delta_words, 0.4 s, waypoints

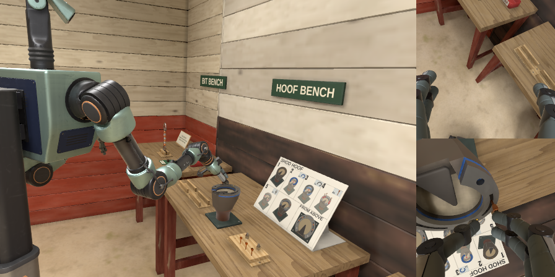R 103 483 1252, 56 71 42, -32 -28 91, 15, tips 0 -16 145, 12 17 146, -12 15 146. L -457 395 1394, 33 75 58, 94 -25 -21, 126, tips 0 75 145, 12 -74 147, -12 -74 147. Base. Camera 675, 1 22 97, 100 -4 0

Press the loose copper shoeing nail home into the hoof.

R down 24 near 1 tipnear 1 close 1t500500500i500498501m500499500 L right 1 away 1 tipaway 0 close 1t500500500i500501500m500501500 B500500500
